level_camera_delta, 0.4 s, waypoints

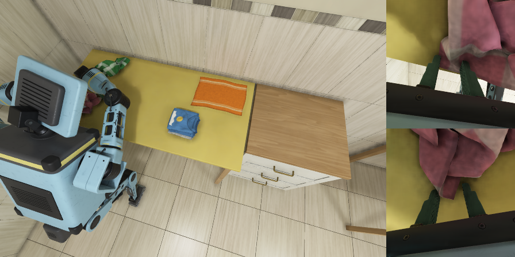R -620 948 695, 1 100 1, -70 0 71, 40. L -851 948 539, -4 99 -12, 97 1 -23, 34. Base. Camera 1787, 0 90 43, 100 1 0

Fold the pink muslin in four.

R500508500500500500500 L500507500500500500500 B500500500
